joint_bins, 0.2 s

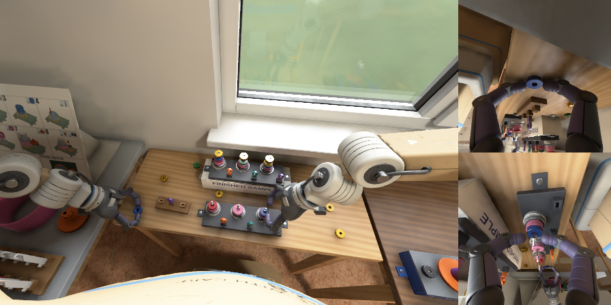R joints 86 27 -110 120 -48 -18 2, 303 -74 57, 6 40 -92, -99 14 0, 23, tips 0 -21 130, 0 18 131. L joints 78 76 -121 120 -30 -11 -35, 276 322 1, 17 -37 -91, 91 42 0, 24, tips 0 21 130, 0 -20 131. Torso joints 464. Base. Camera 98 11 586, 61 8 -79, 12 -99 0

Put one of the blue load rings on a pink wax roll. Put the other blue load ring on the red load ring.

132 157 127 138 129 137 109 73 128 127 128 128 132 128 128 128 128 128 128 128 128 47 128 132 128 128 126 128 128 128 128 128
